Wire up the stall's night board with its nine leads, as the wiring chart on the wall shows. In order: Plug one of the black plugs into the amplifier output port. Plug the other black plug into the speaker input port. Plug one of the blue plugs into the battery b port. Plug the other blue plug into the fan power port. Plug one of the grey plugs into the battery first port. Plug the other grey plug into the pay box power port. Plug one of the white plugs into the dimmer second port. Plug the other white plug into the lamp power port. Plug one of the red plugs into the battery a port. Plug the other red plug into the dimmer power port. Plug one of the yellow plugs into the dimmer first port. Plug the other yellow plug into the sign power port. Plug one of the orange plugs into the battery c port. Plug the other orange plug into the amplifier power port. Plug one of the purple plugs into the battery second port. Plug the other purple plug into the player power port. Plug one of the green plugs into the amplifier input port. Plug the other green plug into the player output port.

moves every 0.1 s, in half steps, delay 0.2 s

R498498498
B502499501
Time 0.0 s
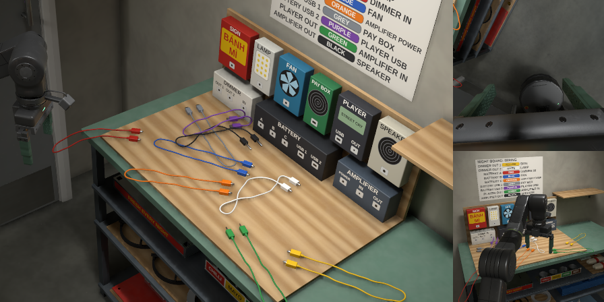C539 R410771572500600500482500402110e321739581

B506497504
B511494508
B517491512
B522488516
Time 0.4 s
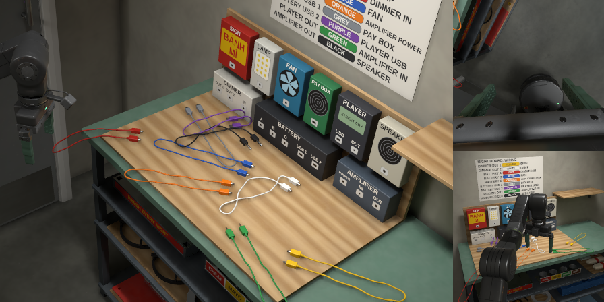C539 R411771573500600500482500402110e323739581

B528486520
B533483524
B538481527
B542479530
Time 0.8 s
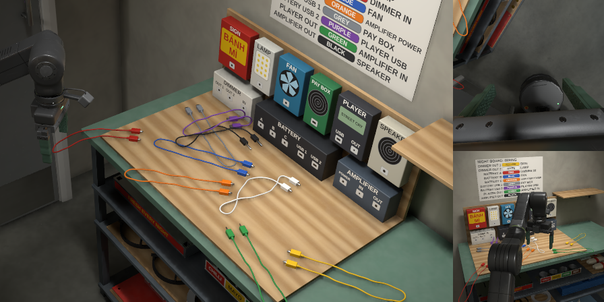C539 R422771575500600500488500401110e331739579

B546477533
B550475536
B554474539
B557473541
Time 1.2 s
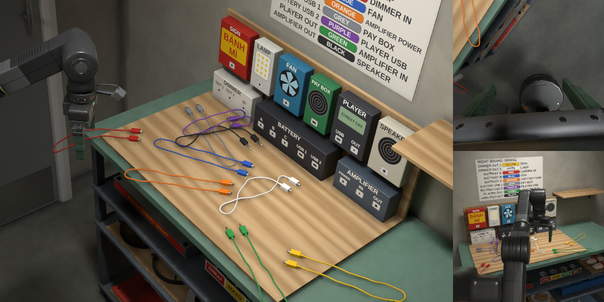C539 R439771581500600500497500400110e348739576

B559471542
B561470543
B563469545
B564469546
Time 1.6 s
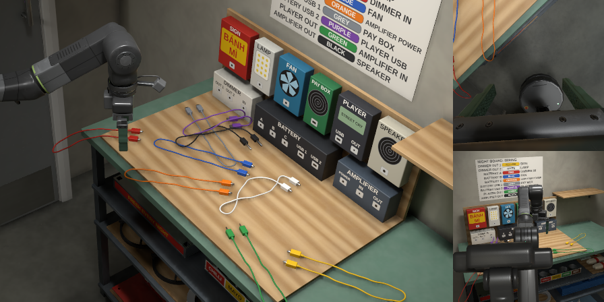C539 R462771591500600500510500401110e371739575

B564469546
B564469546
B564469546
B563470545
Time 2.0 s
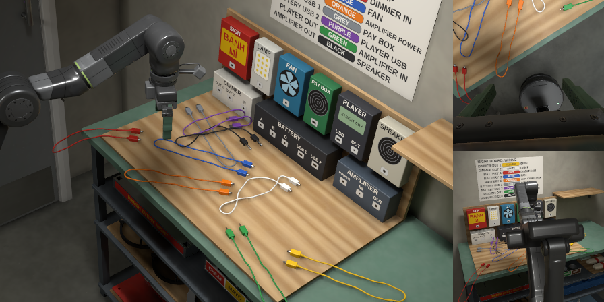C539 R485771605500600500524500403110e397739577

B561470543
B559471542
B557472541
B554474539
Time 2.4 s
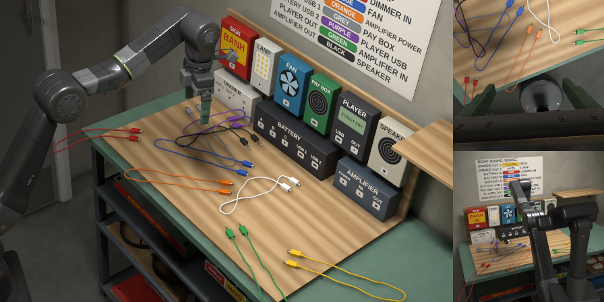C539 R505771623500600500537500407110e423739582

B550475536
B546477533
B542479530
B538481527
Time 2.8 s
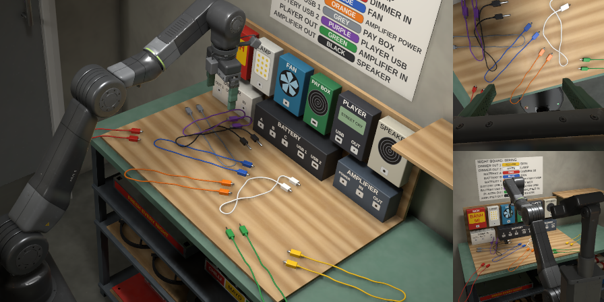C539 R520771640500600500548500412110e444739590

B533483524
B528486520
B523488517
B517491513
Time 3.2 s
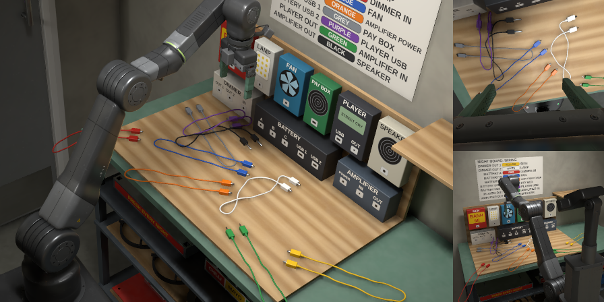C539 R529771652500600500555500416110e458739597

B512494508
R496498499 B506497504
hold
hold
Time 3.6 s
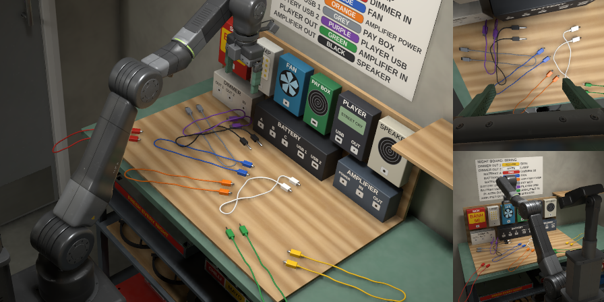C539 R533771658500600500558500418110e465739600

hold
hold
R500498498
R498492498e500494500
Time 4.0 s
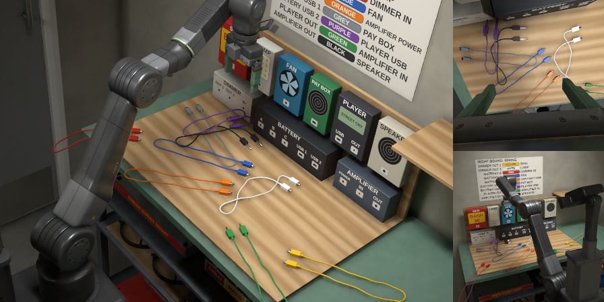C539 R533771658500600500558500418110e465739601

R498482498e500484500
R500470498e500472500
R500458498e502464502
R500450498e503462503
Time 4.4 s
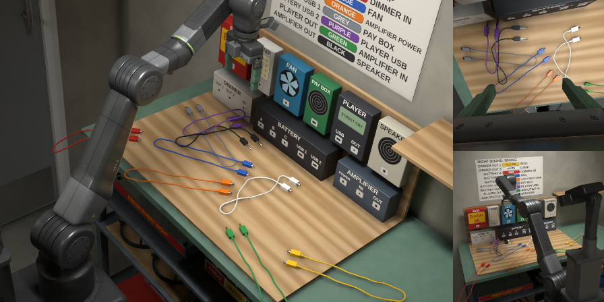C539 R533768658500600500558500418110e465738601

R500448498e502460502
R500452498e500458500
R497454497e500456500
R498456498e500458500
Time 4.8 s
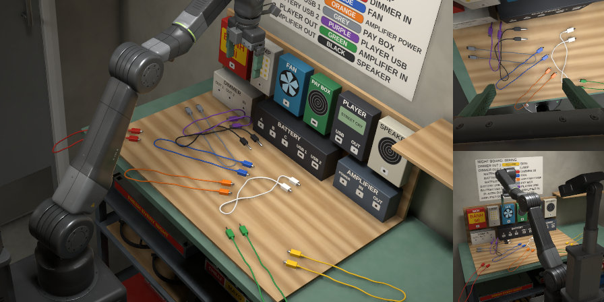C539 R533758658500600500558500418110e465729601

R500454498e500458500
R500454498e500458500
R500454498e500458500
R498454498e500458500
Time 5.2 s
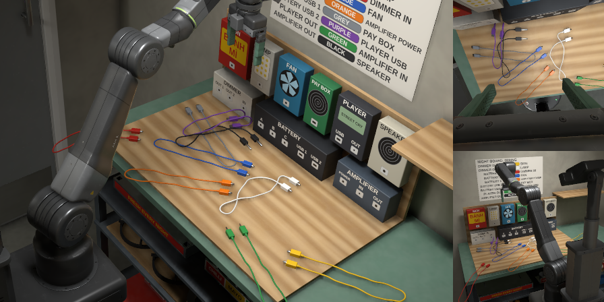C539 R533748658500600500558500418110e465719601

R498454498e500458500
R500454498e500458500
R499456496e500458500
R499458496e500458500
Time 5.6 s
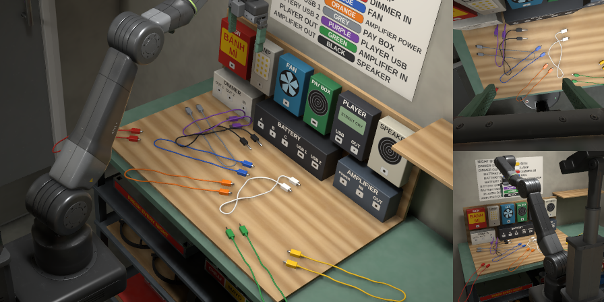C539 R533738658500600500558500418110e465709601

R498462498e500458500
R498472498e500462498
R500484498e500478498
Re500496500
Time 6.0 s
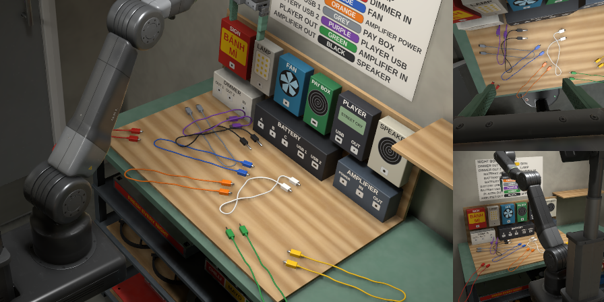C539 R533729658500600500558500418110e465699601

hold
hold
hold
R483502481
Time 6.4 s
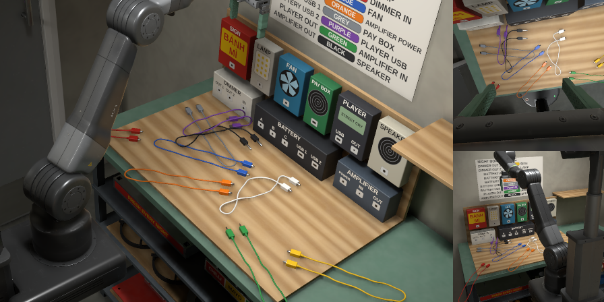C539 R533728658500600500558500418110e465696601

R469506462
R449508436502498498500
R432514417503496497500
R423516407503496497500
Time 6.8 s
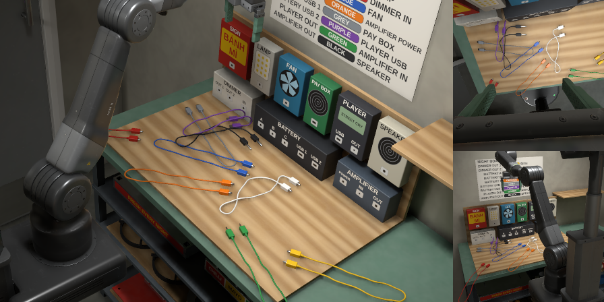C539 R528730653500600500558500419110e461692595

R423518405502498498500
R423520405502498498500
R421518405502496498500
R421516405502496498500
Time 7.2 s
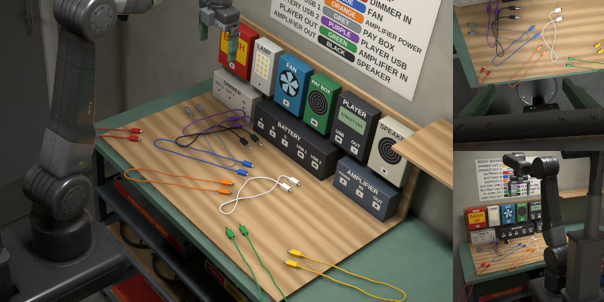C539 R512734632503600502560500420110e442679573

R424518409
R432516417500498498500
R443514431500496498500
R460510452
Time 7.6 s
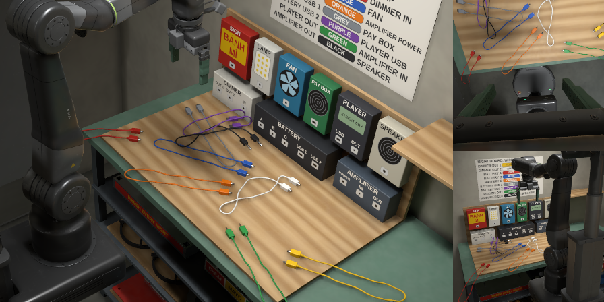C539 R495738612505600504562500421110e425675551

R475506471500500500500
R489502486
hold
hold
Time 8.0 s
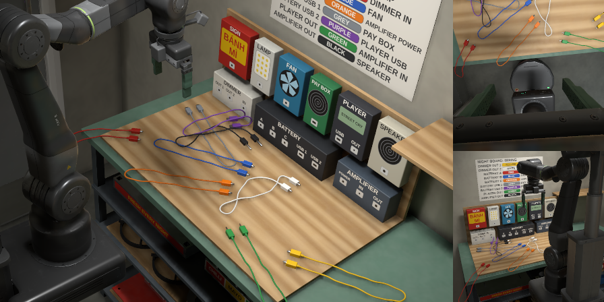C539 R487740602506600505563500422110e415676539

hold
R509514512502508500460
R521530528503518497460
R536552549503530495460
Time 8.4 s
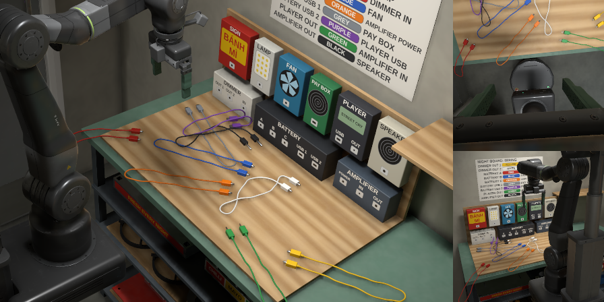C539 R487740602506600505562500422110e415676538

R548568565503542493500
R553578572504546491460
R554580574504548489460
R554580574504550489460
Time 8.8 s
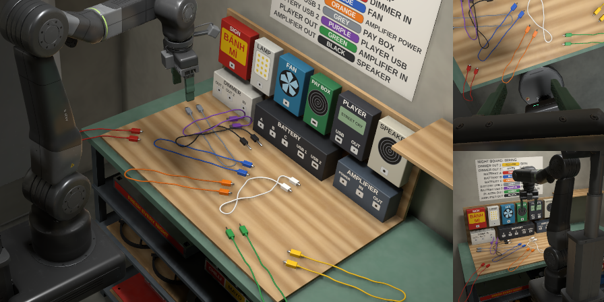C539 R496753614511599504540499408070e422675548

R554580574504548489460
R553578572504548489460
R553578572502550489481
R553580572500550490500
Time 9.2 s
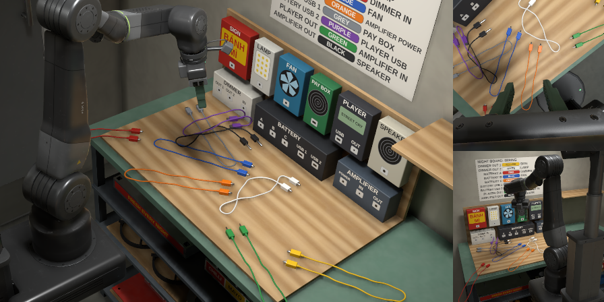C539 R508771630519598500504499400037e435677567

R553580570500548490500
R553580570500548490500
R552578568498548490500
R552578568495548489500
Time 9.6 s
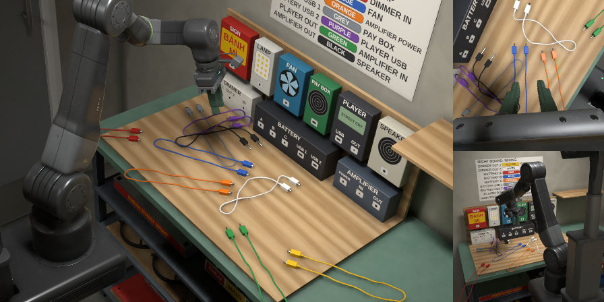C539 R520789646525596490466499406028e449685590

R550578569495548489500
R548580569496548491500
R548576567494548493500
R544568558495542495500
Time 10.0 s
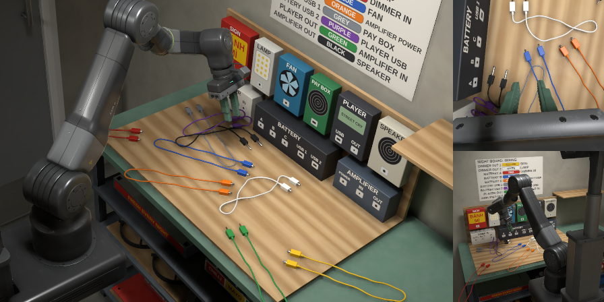C539 R531807662526594477434500425028e461703613

R535558547495536495500
R524540534497526495500
R515524521499514496500
R508508506500506498500
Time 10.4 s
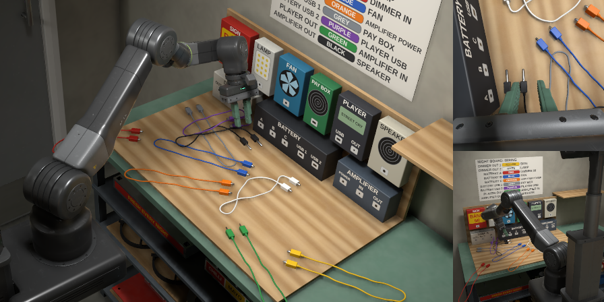C539 R540821674520592465414499449028e472728630

R502502500500502500500
hold
hold
hold
